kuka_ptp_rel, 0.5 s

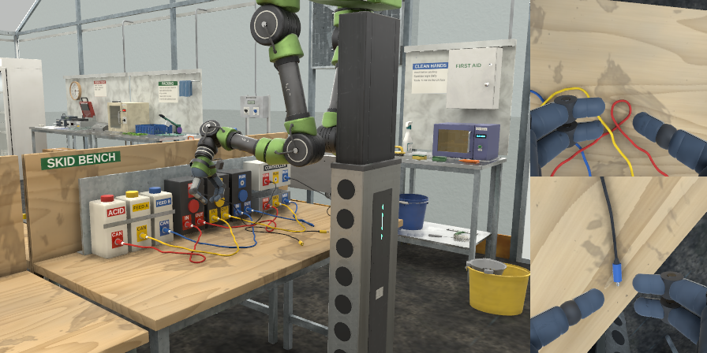R joints 92 -24 106 27 -106 47, 114 -407 82, -4 -7 -100, -74 -66 8, 25, tips 0 -21 130, 12 20 131, -12 20 131. L joints 10 -21 123 -43 -103 -115, 262 333 203, -26 0 -97, 0 100 0, 24, tips 0 21 130, 12 -20 130, -12 -20 130. Torso joints 830. Base. Camera -920 1420 546, 65 -74 -16, -75 -66 0

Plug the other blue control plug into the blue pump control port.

R: PTP_REL {A1 0.03, A2 0.11, A3 -0.19, A4 -0.03, A5 0.04, A6 -0.07}
R: GRIP(24.4)
L: PTP_REL {A1 -0.06, A2 0.01, A3 0.00, A4 -0.02, A5 -0.05, A6 0.03}
L: GRIP(23.9)
